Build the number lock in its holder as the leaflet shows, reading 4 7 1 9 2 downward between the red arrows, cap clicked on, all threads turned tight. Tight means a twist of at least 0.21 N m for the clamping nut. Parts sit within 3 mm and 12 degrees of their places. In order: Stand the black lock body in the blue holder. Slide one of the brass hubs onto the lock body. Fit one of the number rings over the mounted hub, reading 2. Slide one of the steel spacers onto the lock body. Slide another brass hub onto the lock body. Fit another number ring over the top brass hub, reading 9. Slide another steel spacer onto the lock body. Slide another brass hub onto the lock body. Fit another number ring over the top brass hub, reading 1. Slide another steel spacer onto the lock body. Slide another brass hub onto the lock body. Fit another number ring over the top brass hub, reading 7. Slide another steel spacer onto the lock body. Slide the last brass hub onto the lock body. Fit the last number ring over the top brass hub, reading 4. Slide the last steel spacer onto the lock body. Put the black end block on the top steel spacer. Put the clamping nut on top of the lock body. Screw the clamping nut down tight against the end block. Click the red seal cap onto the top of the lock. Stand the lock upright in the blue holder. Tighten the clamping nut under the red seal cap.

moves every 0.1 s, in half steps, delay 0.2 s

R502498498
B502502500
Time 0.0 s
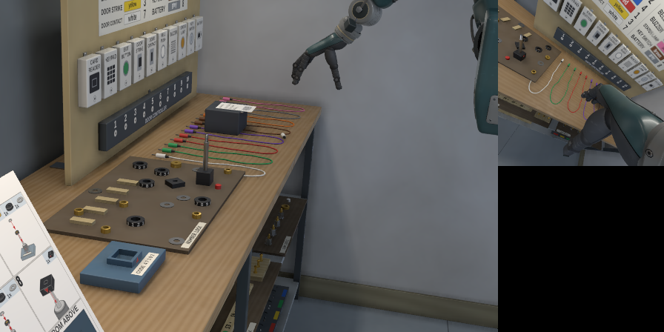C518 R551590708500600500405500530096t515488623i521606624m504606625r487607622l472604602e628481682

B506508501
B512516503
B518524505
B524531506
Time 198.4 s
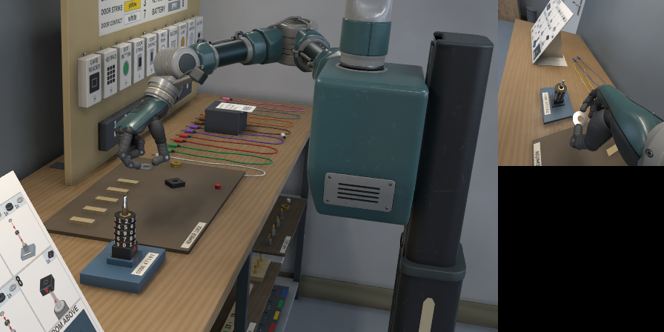C518 R458608562517597481424500435016t516521607i518562609m506544568r490542560l479541554e528552642

R487508412498470502500
R490510430498478502500
R494510450500484500500
R499506474
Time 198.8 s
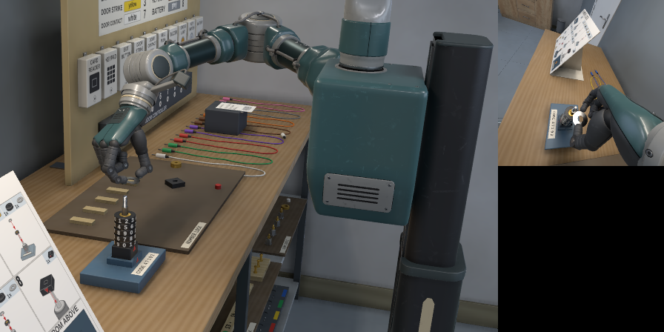C518 R454608542521597485442500419016t516521607i518562609m506544568r490542560l479541554e508550632

hold
hold
hold
hold
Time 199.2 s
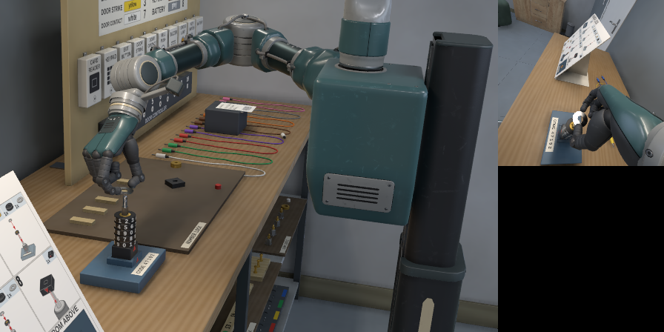C518 R453609535522597487448500415016t516521607i518562609m506544568r490542560l479541554e502551628

hold
R500500498
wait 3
R502510500
R504522500
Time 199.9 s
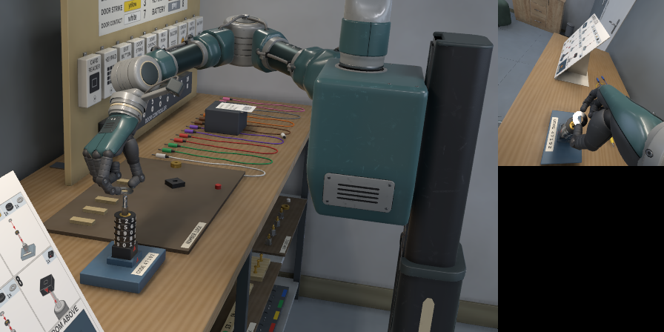C518 R453609535522597487448500415016t516521607i518562609m506544568r490542560l479541554e502552628

R502528500
R502528498
R502530498
R502530498
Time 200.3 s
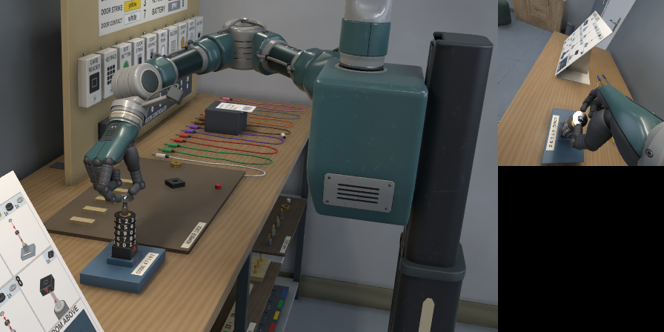C518 R453614536522597486448500415016t516521607i518562609m506544568r490542560l479541554e502553629

R502524498e500506502
R502518498
R502508498500498502500
hold
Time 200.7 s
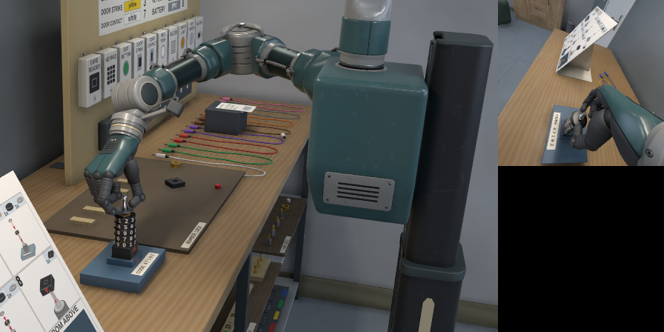C518 R454619536523596486448500415016t516521607i518562609m506544568r490542560l479541554e501556628

hold
hold
hold
Ri500498499
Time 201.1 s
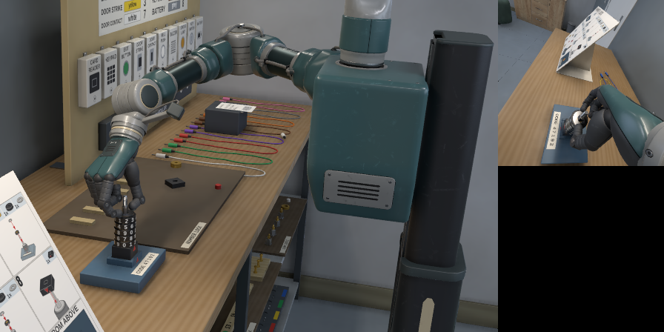C518 R454620536522597487449500414016t516521607i518562609m506544568r490542560l479541554e501556628

Rt500501500i500499500
Rt500499500i500501500
Rt500498500i500502500
Rt500497500i500503500
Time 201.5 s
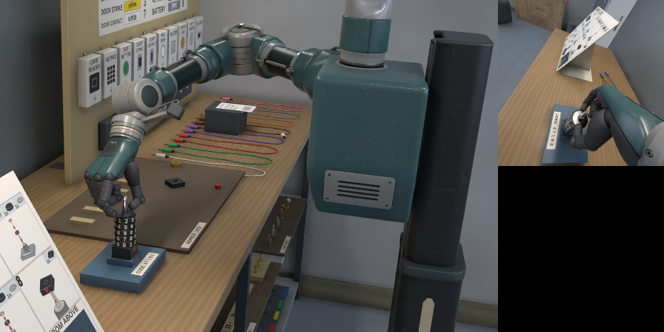C518 R454620536522597487449500414016t517521607i518562609m506544568r490542560l479541554e501556628

Rt499493503i499511499m500500503r500500502l500500502
Rt498491508i498515499m500500504r500498503l500498503
Rt498494505m500500504r500498503
Rt499498500m500500503r500499503l500499503
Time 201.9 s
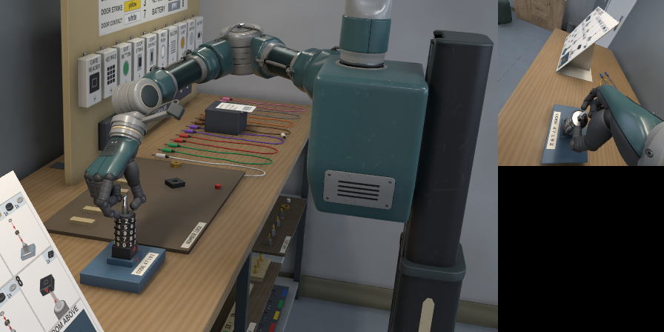C518 R454620536522597487449500414026t516516609i517570608m506544570r490542561l479541555e501556629

Rt501502496m500500502
Rt501504495r500500502
R500498496m500500501
R500488496
R500472498500498500500
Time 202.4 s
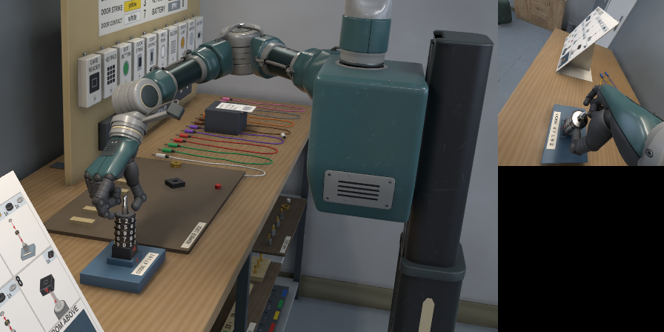C518 R454620536522597487449500414032t516515608i516579608m506544574r490540565l478539559e501556628

R502452506500492500500
R503436518502480500500
R505446544502474502500e520494515
R508480574502472504500e537508527
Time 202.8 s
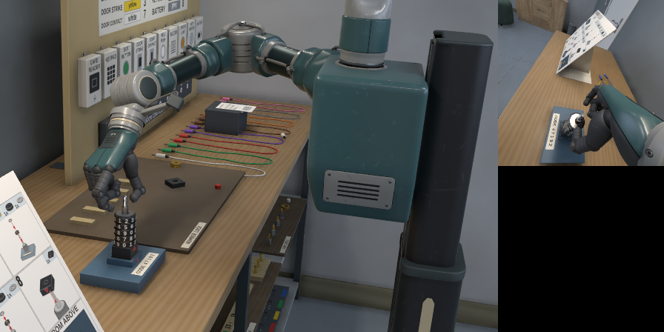C518 R453615536522597487451500413031t516516607i516579608m506544574r490540566l478539559e502555629

R509508598502470504500e545518531
R511518606502470502500e545524529
R509514604502470502500e541518525
R509516602502470504500e533516519
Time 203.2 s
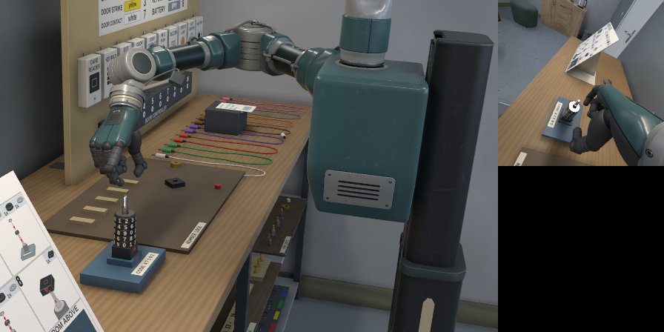C518 R455609551522597492469500405031t516516607i516579608m506544574r490540566l478539559e508556633

R509518602502470504500e530510515
R509520604504472504500
R509520604504472504500
R509522602502470504500
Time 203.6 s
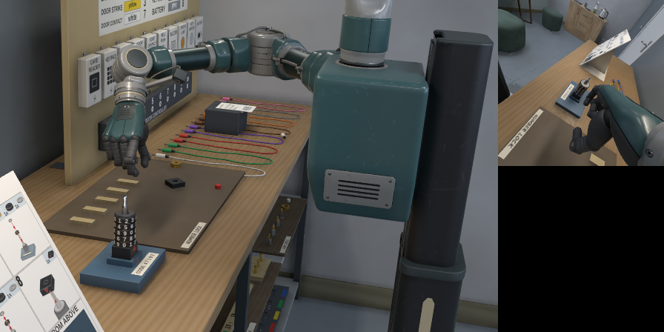C518 R457613573521598497490499401031t516516607i516579608m506544574r490540566l478539559e516559638

R511526600502470504500
R509530598502472504500e504508502
R509532596504472504500e500504500
R509534594504472504500e494506498
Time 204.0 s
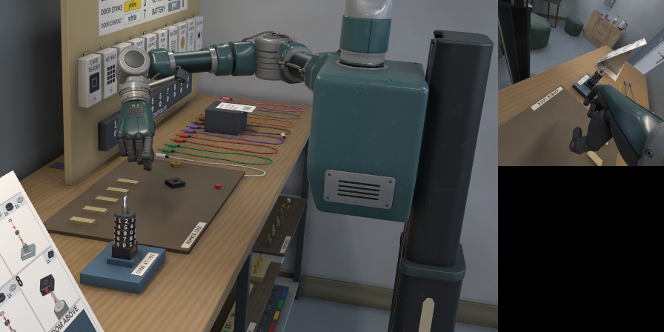C518 R458617595519598501511499401031t516516607i516579608m506544574r490540566l478539559e520562640

R509538592502472504500e488510496
R509540592502472504500
R509542590502472502500
R507546588504472502500
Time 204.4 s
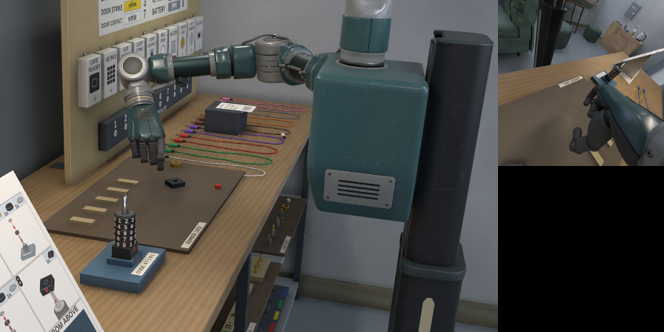C518 R460624616516599504530499405031t516516607i516579608m506544574r490540566l478539559e520563640

R507546584504472504500
R507546582504472504500
R508538570502476502500
R504528552502482502500
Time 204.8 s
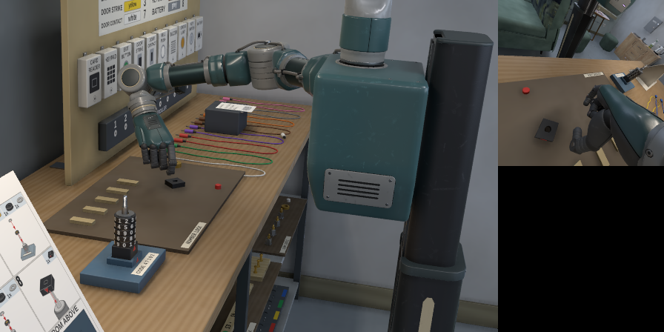C518 R462633635513599506548499412031t516516607i516579608m506544574r490540566l478539559e517567638

R503516530e476506489
Re488498494
R502500500502498500500
hold
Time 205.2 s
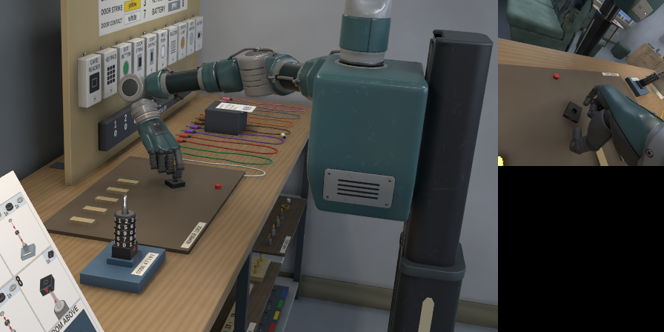C518 R463640646511599507559499419031t516516607i516579608m506544574r490540566l478539559e512569635

R502500496
hold
hold
R510504494
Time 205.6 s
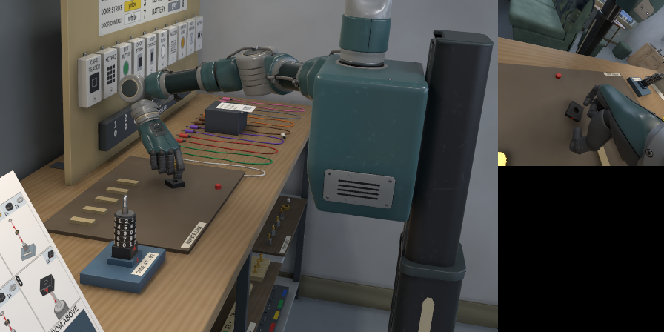C518 R463640647511599508560499420031t516516607i516579608m506544574r490540566l478539559e512569635

R516512493
R522520493
R520522493
R512520494
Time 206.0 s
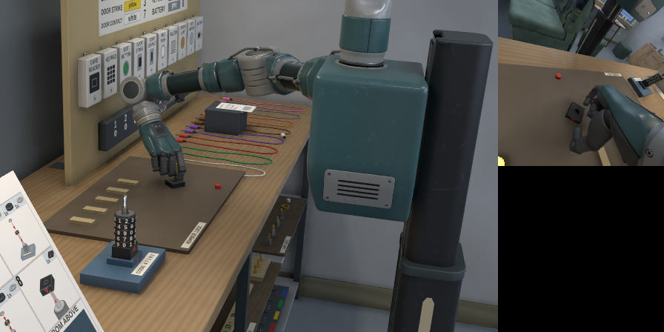C518 R464641646511599508560500420031t516516607i516579608m506544574r490540566l478539559e514569636

R506514494
R502508496
R502502498502500502500
hold
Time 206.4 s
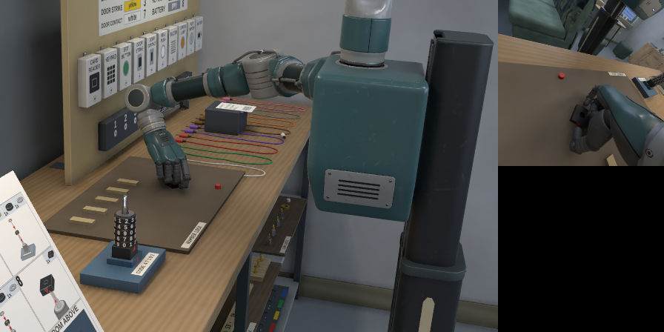C518 R467646645511599508560499420031t516516607i516579608m506544574r490540566l478539559e516571637

hold
Rt500502499i500497500
Rt501508499i501491500
Rt502512499i502488500
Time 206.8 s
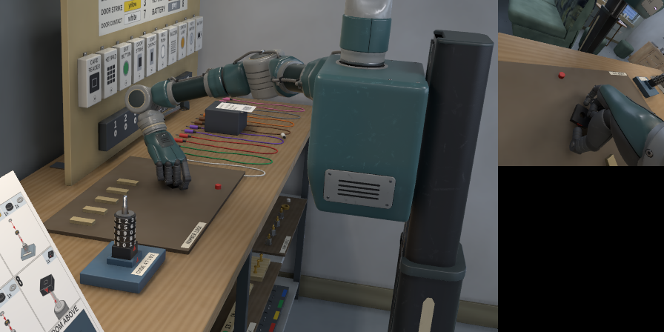C518 R467646645511599508560500420030t516516607i516578607m506544574r490540566l478539559e516571637

Rt501511500i501488500
Rt500500501i500496500
Rt499498499i500498499m500500499
Rt500502498i501495497m500500497r500500497l501501498
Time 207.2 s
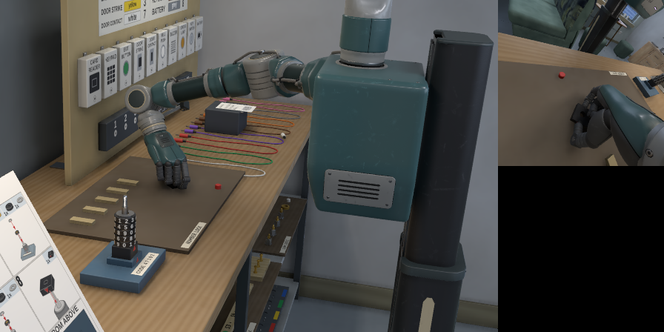C518 R467646646511599508560500420018t517523607i517570608m506544574r490540566l478539559e516571637

Rt500506497i501494497
R502496496t501506498m500500497r500500497l501501497
R502484496t501508498i501492498m500500497r500500497
R500468496500502500500m500500497l500500498
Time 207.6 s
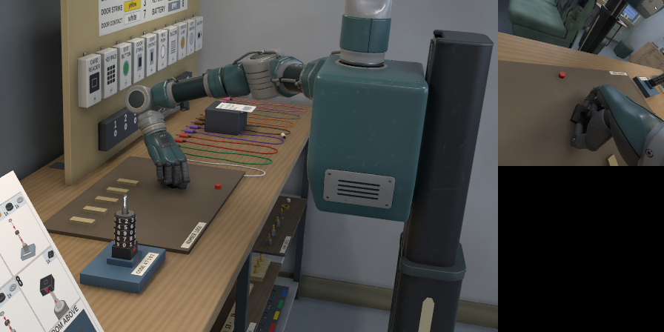C518 R467646646511599509560501420019t516522606i517569607m506544571r490540563l479540557e516571637

R501452484500510500500t500507498i501491497m500500497r500500497l500500498
R499442470498518500500m500500497l500500498
R497446456498528500500m500500497r500501497l500501498
R496456448498536498500e526482511
